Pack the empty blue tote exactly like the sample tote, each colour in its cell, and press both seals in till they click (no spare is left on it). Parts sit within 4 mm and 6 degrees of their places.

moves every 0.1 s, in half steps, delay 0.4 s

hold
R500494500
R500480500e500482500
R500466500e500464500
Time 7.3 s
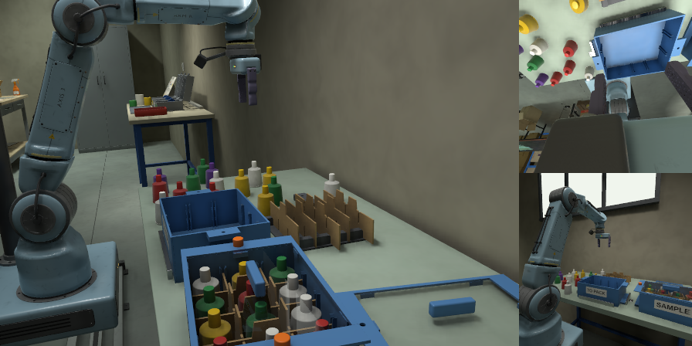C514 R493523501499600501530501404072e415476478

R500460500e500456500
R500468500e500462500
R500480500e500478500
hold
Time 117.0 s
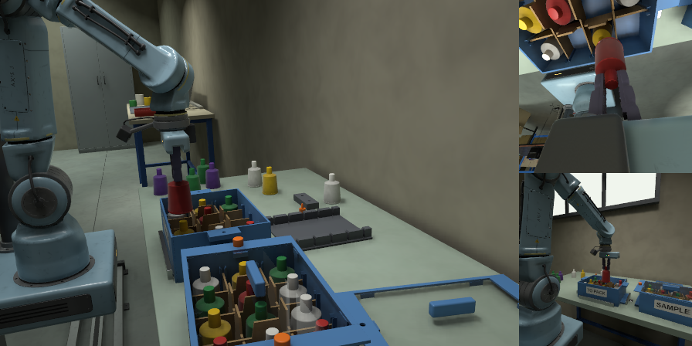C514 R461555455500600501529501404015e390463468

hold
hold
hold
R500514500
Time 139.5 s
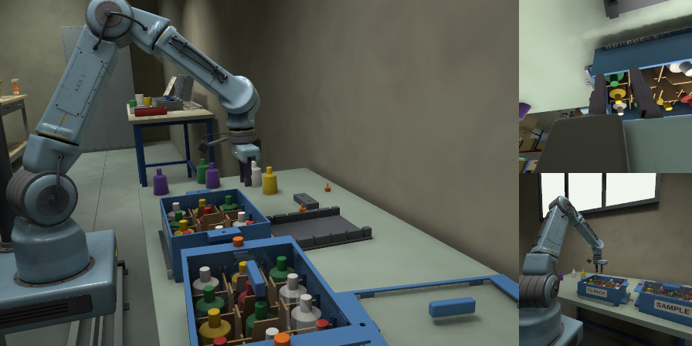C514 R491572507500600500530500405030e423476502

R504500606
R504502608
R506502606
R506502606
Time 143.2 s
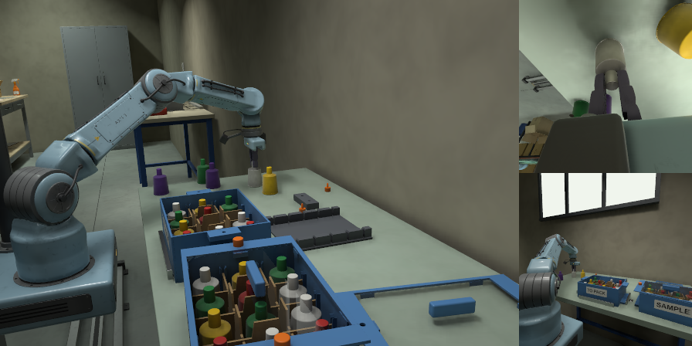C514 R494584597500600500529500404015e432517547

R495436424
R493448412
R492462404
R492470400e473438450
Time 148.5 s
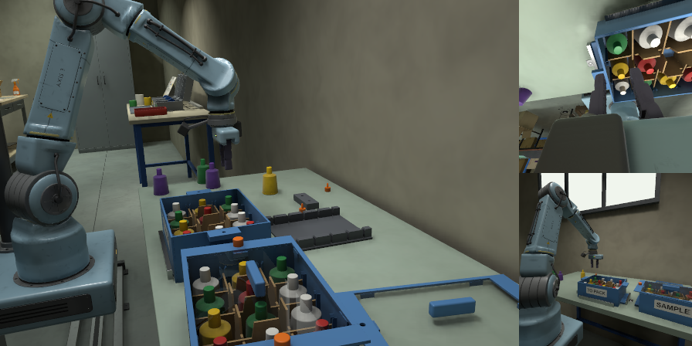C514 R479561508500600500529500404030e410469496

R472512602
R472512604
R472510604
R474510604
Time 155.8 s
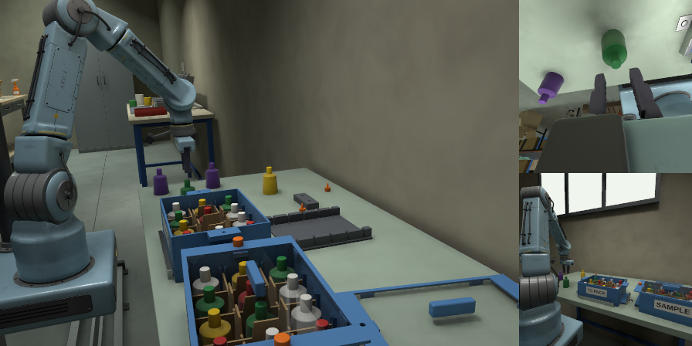C514 R447573549500600500529500404030e398471509

R498540494
R500544496
R502536496
R502522492
R502510492
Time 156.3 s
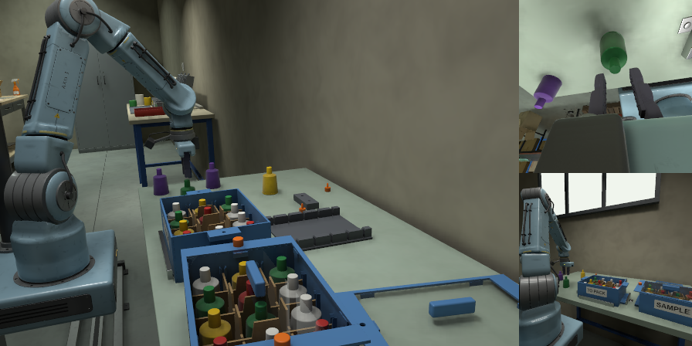C514 R447577549500600500529500404030e398472511

hold
hold
R498500500500500500470
hold
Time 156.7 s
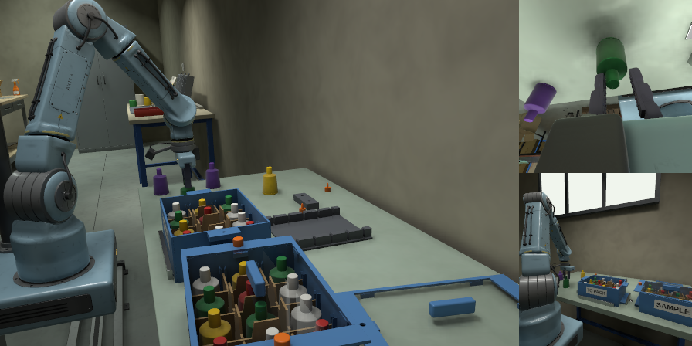C514 R447584547500600500529500404030e401474514

R500500500
hold
hold
hold
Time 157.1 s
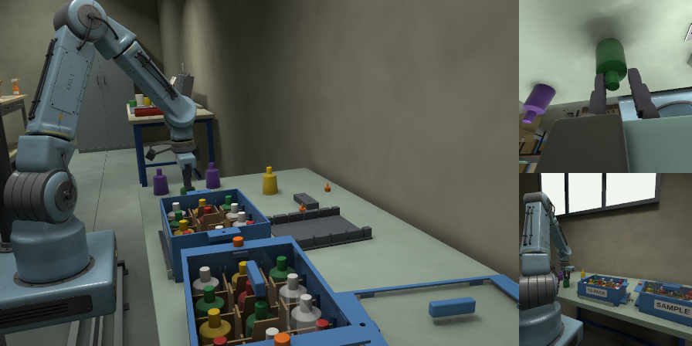C514 R448584547501600500529500404028e401474515

hold
hold
R500478500
R502454496
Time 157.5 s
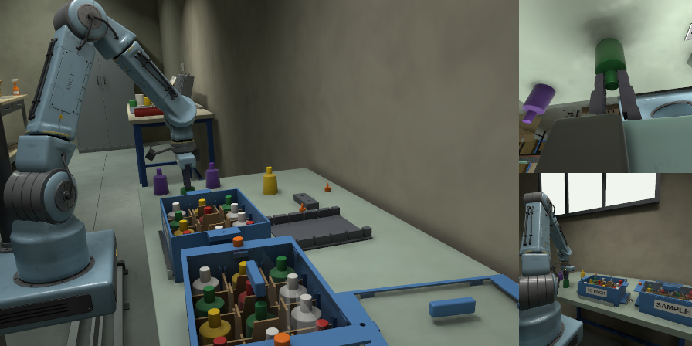C514 R447584547500600500529500404015e401474515

R506432482
R511418468
R517420446
R523432428
R529450416
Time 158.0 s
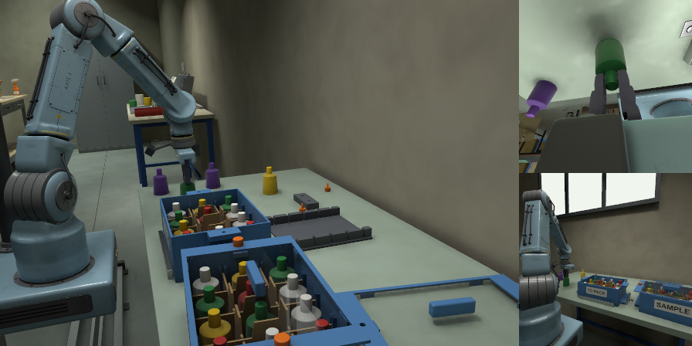C514 R448579547501600500529500404015e399472511

R531464407
R532476403
R530484404
R530490402
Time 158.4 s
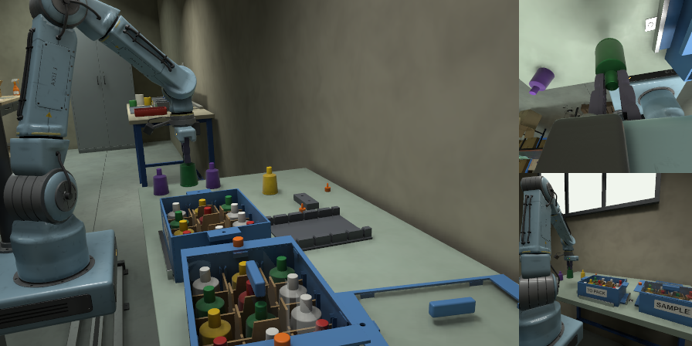C514 R450564538501600500530500404015e396466495

R532494399
R532496399
R532498401498502500500
R532498401
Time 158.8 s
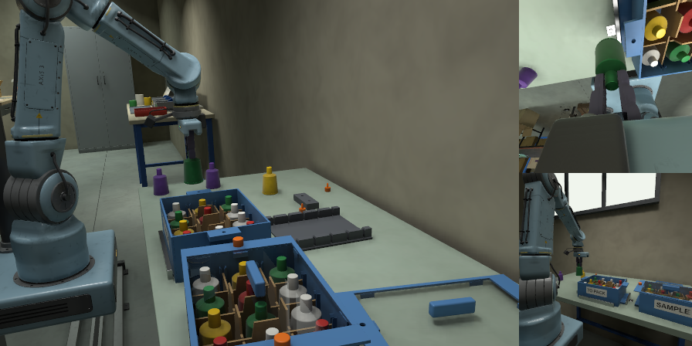C514 R457557518501600500530500404015e395464483

R532500401
R532502401e526506518
R531504408e532508523
R523508432e532508517
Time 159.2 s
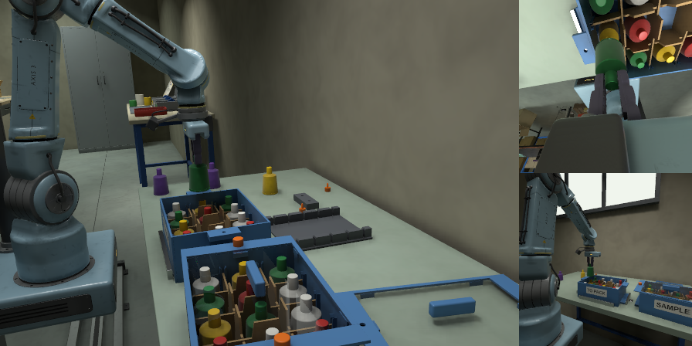C514 R465556493500600500529500404015e396464477

R515510452
R508506478
hold
hold
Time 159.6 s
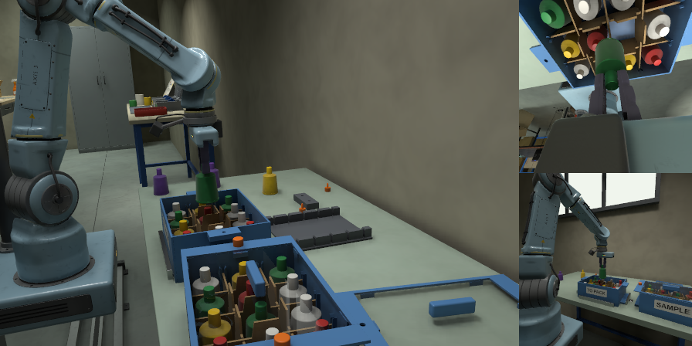C514 R472556473500600500529500404015e401465480

hold
R502514502
R502530502
R502546500
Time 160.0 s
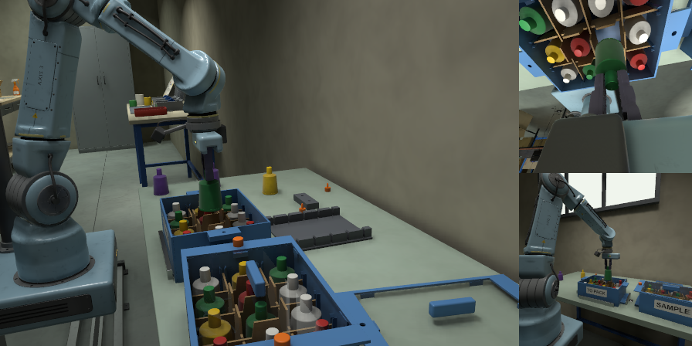C514 R474557466501600500529500404015e405465481

R500558500
R500570500
R500572500500498500500
R500560500
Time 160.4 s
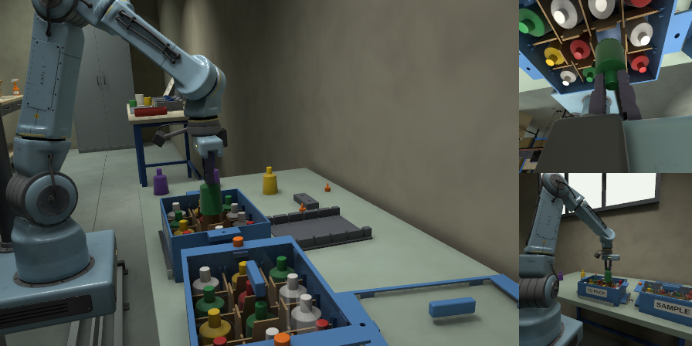C514 R474560466501600500529500404015e407466483

R500544500500500500500
R498530500
R500520500500500500510
R500510500500500500508
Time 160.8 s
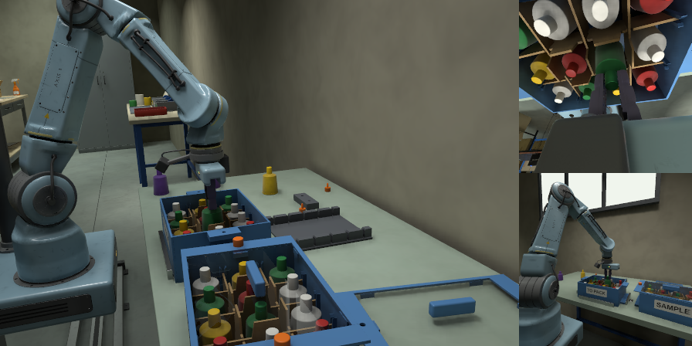C514 R475575466500600500529500404015e417470488

hold
hold
hold
hold
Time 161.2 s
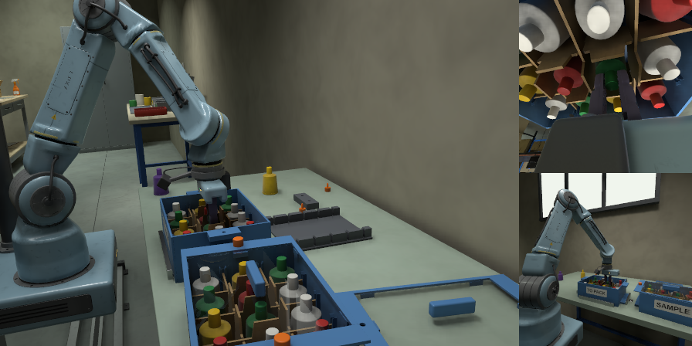C514 R475583466500600500530500404017e423472490

R498480502
R498458506
R498434504
R500422502e444478483
R500432498
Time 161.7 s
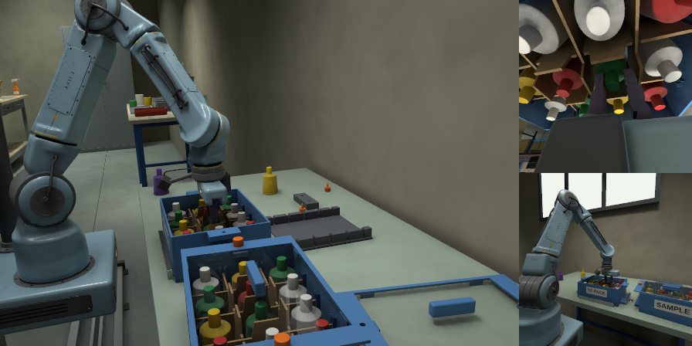C514 R475583466500600500529500404024e424473490

R502454500
R502478500
hold
hold
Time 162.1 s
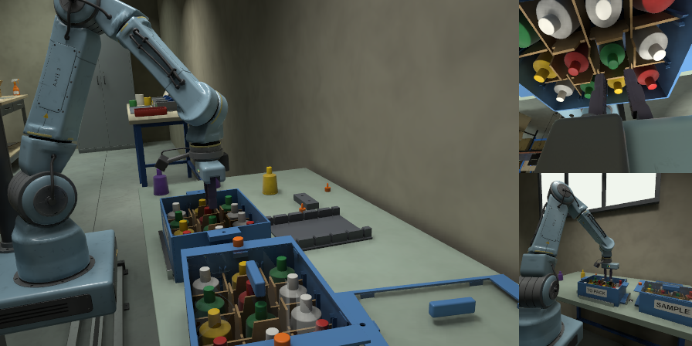C514 R474570467501600500529500404024e413468487

R500500500
hold
B500493500
B500481500
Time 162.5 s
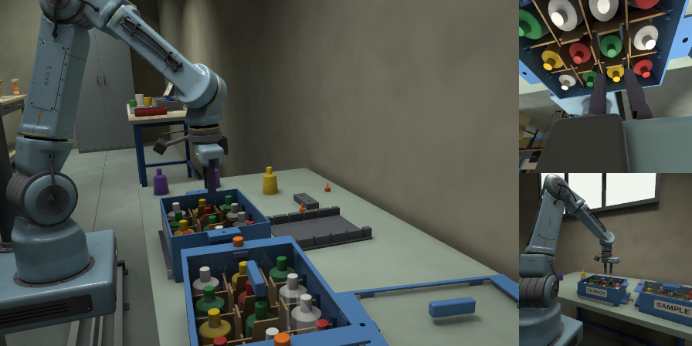C514 R474564467500600500529500404024e409467485

B500468500
B500457501
B500448501
B500442501
B500440500
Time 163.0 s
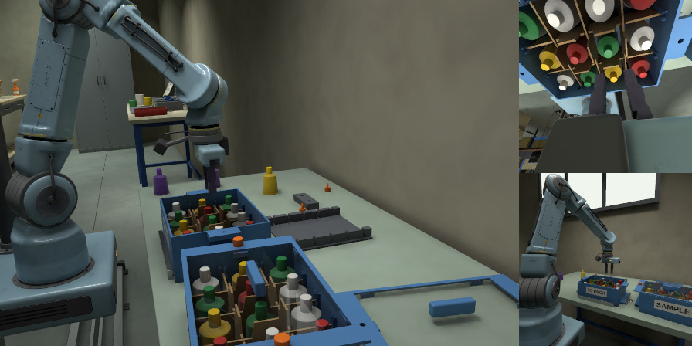C514 R475564464500600500530500404023e410467481

B500442500
B500447501
B500453501
B500463500
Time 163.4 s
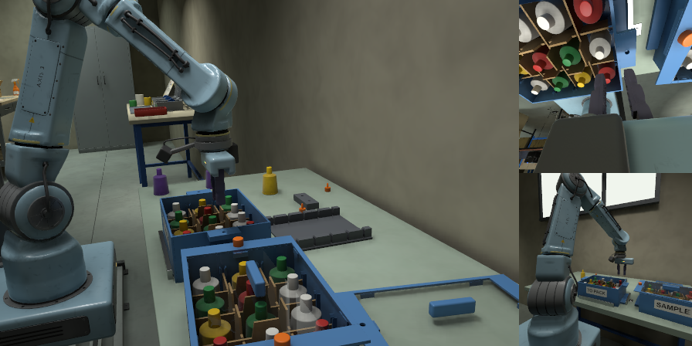C514 R482564443500600500530500405024e416467461

B500476500
B500489500
hold
hold
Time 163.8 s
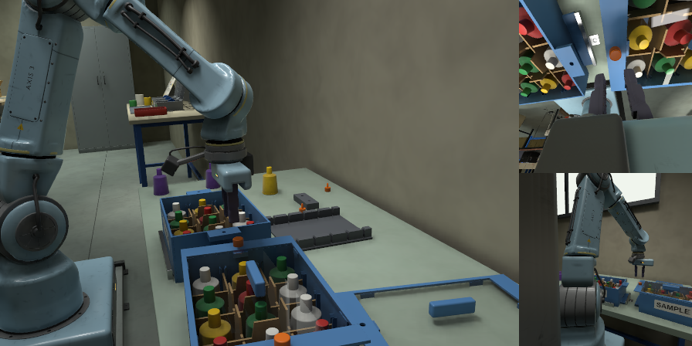C514 R488564423500600500530500405024e423467439

hold
hold
hold
R518504496500502500505
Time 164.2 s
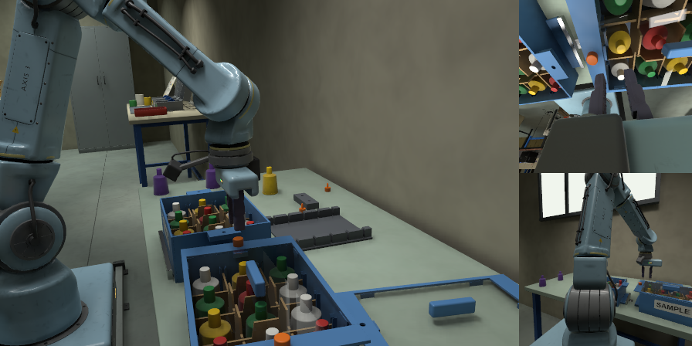C514 R491564415500600500530500405024e425467432

R542510491
R568518487500504500500
R584522485500504500500
R594524481500506500500
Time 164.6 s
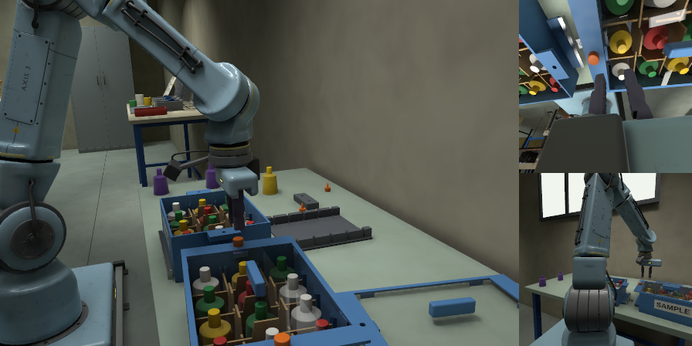C514 R491564415500600500530500405023e425467432

R596524481500506500500
R596522481500506500500
R598524481500506500500
R596524481500506498500e582562501
